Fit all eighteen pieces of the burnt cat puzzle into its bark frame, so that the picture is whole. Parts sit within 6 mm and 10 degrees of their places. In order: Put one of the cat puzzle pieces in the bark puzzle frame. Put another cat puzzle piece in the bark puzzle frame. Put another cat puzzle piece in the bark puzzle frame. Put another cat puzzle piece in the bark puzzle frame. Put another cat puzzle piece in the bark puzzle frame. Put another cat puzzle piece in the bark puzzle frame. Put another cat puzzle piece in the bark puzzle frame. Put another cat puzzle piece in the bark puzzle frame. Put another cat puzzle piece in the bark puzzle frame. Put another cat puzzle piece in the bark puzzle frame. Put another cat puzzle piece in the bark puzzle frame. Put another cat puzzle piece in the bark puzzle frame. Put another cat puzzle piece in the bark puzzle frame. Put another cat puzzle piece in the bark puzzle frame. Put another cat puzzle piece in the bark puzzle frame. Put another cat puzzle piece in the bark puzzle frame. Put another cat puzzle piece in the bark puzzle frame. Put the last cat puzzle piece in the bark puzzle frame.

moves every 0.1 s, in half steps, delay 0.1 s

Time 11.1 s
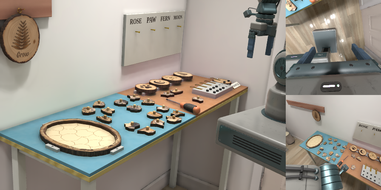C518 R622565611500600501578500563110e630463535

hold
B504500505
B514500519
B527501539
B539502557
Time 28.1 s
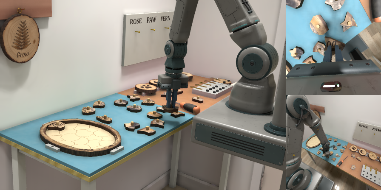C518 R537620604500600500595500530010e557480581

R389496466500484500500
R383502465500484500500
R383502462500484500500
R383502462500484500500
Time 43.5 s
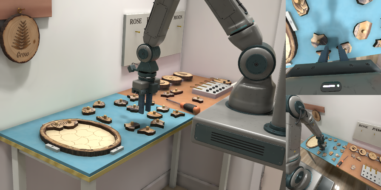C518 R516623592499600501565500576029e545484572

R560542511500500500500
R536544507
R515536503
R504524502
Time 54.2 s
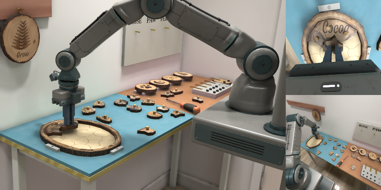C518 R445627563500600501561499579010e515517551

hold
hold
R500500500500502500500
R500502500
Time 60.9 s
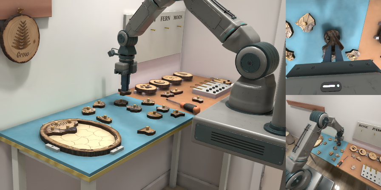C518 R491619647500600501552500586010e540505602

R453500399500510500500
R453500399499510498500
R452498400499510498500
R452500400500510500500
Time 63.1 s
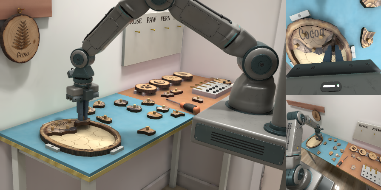C518 R456627576500600500572500569010e519511558

R500510500
R501512502
R500512503
R498512501
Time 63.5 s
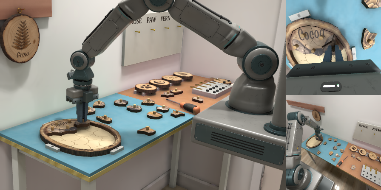C518 R455629576499600501572500570010e518512558

R497512500500498500500
R497508500
R500504500
hold
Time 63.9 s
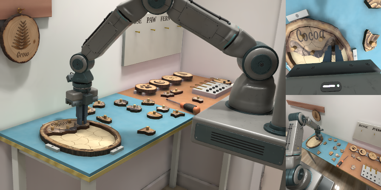C518 R455631576500600501571500570010e517514558

hold
R500502500500500500519
hold
hold
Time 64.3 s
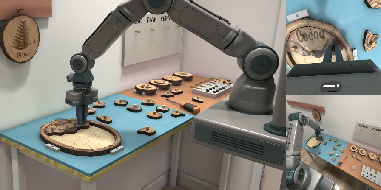C518 R455631576499600501571500570022e518513558

hold
R501494502500498500500
R501484502500494500500
R505468506500490500500
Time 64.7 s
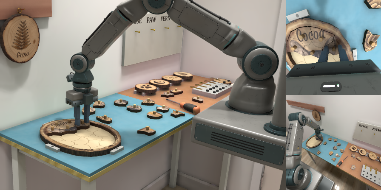C518 R455631576499600501571500571029e518513558

R511454514500484500500
R527456534500480500500
R543468558500478500500
R558482576499478498500
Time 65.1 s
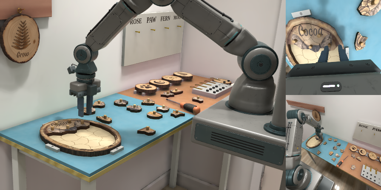C518 R459623580499600501562500579029e521507561

R566492586499478498500
R569498591500478500500
R570500592500478500500
R569500591500478500500
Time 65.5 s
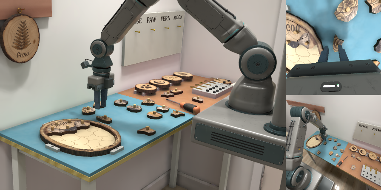C518 R472621598499600501549500587029e528501572

R569498591500478500500
R569500591500478500500
R570500592500478500500
R570500592500478500500
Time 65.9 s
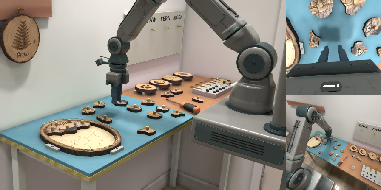C518 R486621616499600500535500594029e536498585

R569500591500478500500
R569500591502478499500
R569500591500478500500
R569500591500480500500
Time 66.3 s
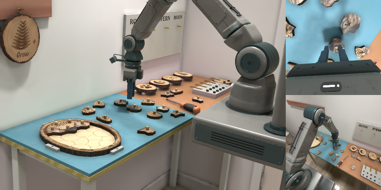C518 R501621634500600501520499598029e545497597

R570500592500480500500
R568500592500478500500
R568500592500478500500
R569500593500478500500
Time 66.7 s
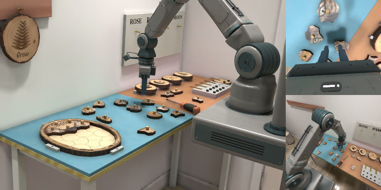C518 R515621653500600500505500600029e555498609

R569500591500478500500
R569500591501478502500e545518544
R569500591501478502500e545522541
R570500592502480499500e548526544
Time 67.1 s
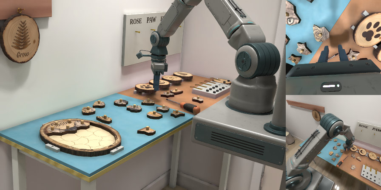C518 R529621671499600500489500599029e565501619

R570500592502478499500e552530546
R569502593501478502500e550534544
R569506591501478502500
R564514584500480500500
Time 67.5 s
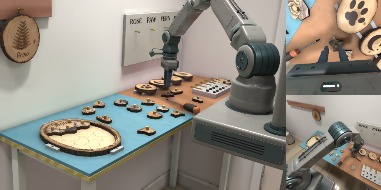C518 R544622690499600501474499597029e575508628

R556526573500478500500
R542538556500478500500
R529544536503478500500
R515540519503482500500
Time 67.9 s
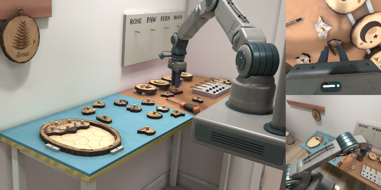C518 R554627703500600500460500591029e582518636

R502530506500484500500
R498516501500490500500
R499508498
hold
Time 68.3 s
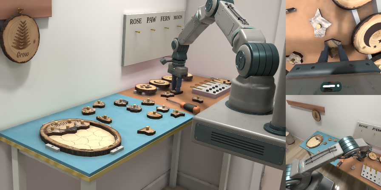C518 R555633705499600500451499587029e584524639

hold
hold
R500500500500500500472
hold
hold
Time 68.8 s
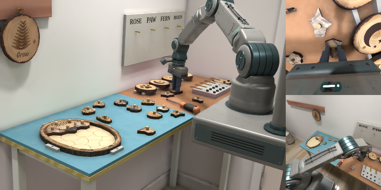C518 R555633705499600501451499587010e583524639

hold
R500494500
R500480500
R500462500
R500444500
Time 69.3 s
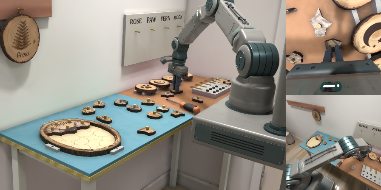C518 R555631705499600501451499587010e584523638

R496442495500504500500
R490452487500508500500
R478470469500514500500
R462486446499520498500
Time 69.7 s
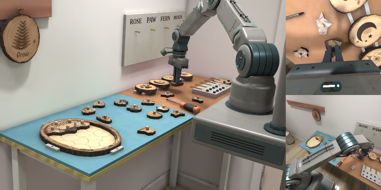C518 R554621704499600501453499588010e584516635

R445496424499524498500
R435500411500526500500
R431500407500526500500
R433498405500526500500
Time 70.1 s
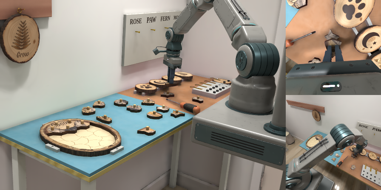C518 R544619690500600501468499595010e577507629

R431498407497526500500
R431500407497526500500
R431500407499526498500
R431500404500526500500
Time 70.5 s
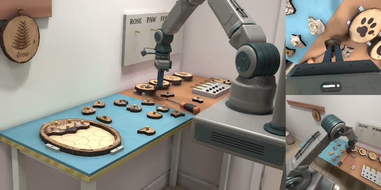C518 R530619672500600500486500599010e567501619

R431498404500526500500
R433498405500524500500
R431500407500524500500
R431500407500526500500
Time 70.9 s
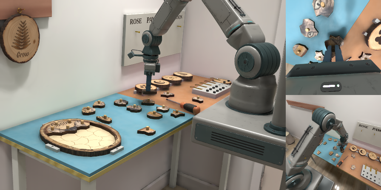C518 R516619653500600501504499600010e557496609

R431500407500526500500
R431500407500526500500
R433500405499526498500
R431500407500526500500
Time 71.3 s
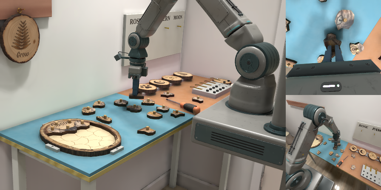C518 R502619634500600501522499598010e547495597

R431500407500526500500
R431500407500524500500
R431500407498524501500
R432500408498526501500
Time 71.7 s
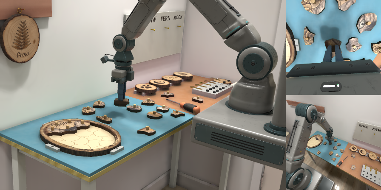C518 R488619615500600501539499592010e538495584

R432500408500526500500
R431500407500526500500
R431500407500526500500
R431500407500526500500
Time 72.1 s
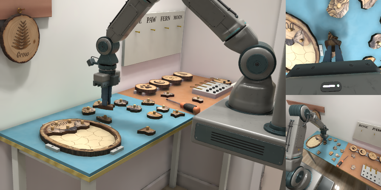C518 R474619596500600501555500584010e530498572

R431500407500526500500
R430500405500526500500
R432500408501526502500
R431502407501524502500
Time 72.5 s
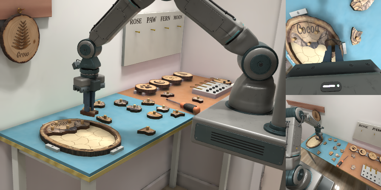C518 R459619577500600501569500572010e524504559

R432506408500524500500
R432514408498526501500
R439522416498526501500
R450532430500526500500
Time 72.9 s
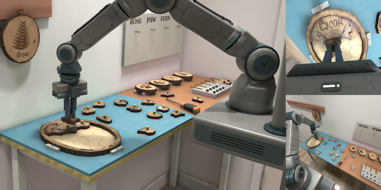C518 R445620558500600501581500559010e518513547

R464534452500522500500
R479526473500518503500
R491514489500512503500
R498504497
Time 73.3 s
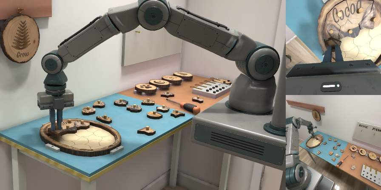C518 R437626547500600501589500545010e513524541

hold
hold
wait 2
R501502502
R501504502
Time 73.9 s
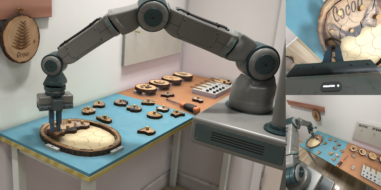C518 R437627547499600500590501543010e513524540

R500508500
R500512500
R498514501
R498512501500502500500
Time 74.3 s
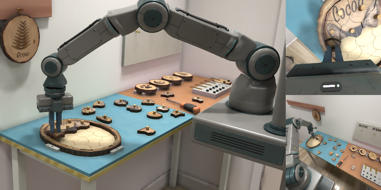C518 R437628547499600500590501543010e513525540

R498512501
R498510501500502500500
hold
hold
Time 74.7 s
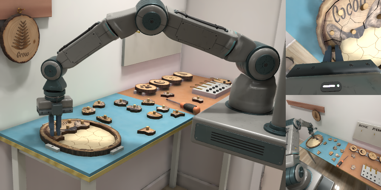C518 R437631547499600500591500542010e512527540

R500502500500500500519
hold
R500500500
R500492500500496500500
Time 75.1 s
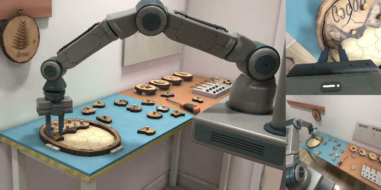C518 R437631547499600501591500542029e512528540

R500480500500492500500
R510464503500482500500
R522454508500474500500
R549460517500470500500
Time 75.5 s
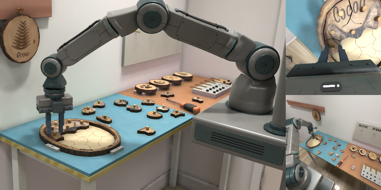C518 R437628547499600501588500547029e513525541

R574474526500468500500
R597488533500466497500
R607494538500466497500
R612498539500468500500
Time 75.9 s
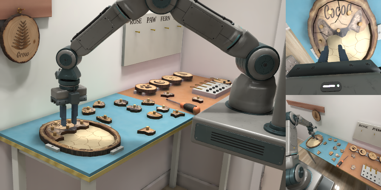C518 R450622552499600501575500566029e520510544

R612498539500468500500
R614498537500468500500
R612498539500468497500
R612498539500468497500
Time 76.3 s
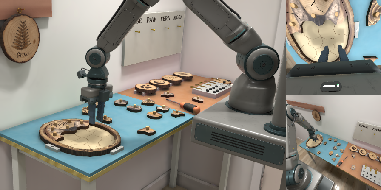C518 R473622559499600501559500581029e529496551

R612498539500468497500
R612502539500468500500
R612504539500468500500
R603514536499468498500
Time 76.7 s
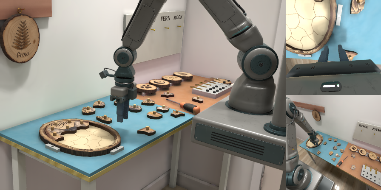C518 R496622567499600501539500592029e538487559

R588526530499468498500
R563538522499468498500
R540544512500468500500
R521540507500472500500
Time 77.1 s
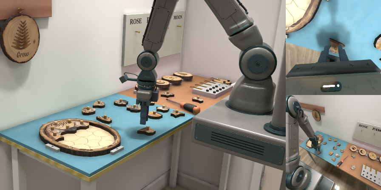C518 R514627573499600500517500599029e542485567

R508530504502480499500
R501514502502488499500
R499504498
hold
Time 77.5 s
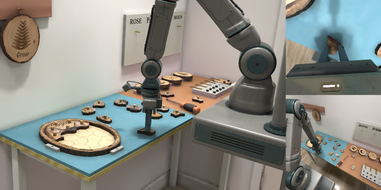C518 R516633574500600501502499600029e538490569

hold
R498500501500500500472
hold
hold
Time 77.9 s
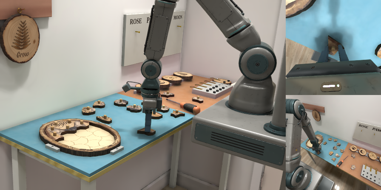C518 R516633574500600501501499600023e538490569

hold
R502496499
R500484500
R500468500500502500500
R498450501500506500500
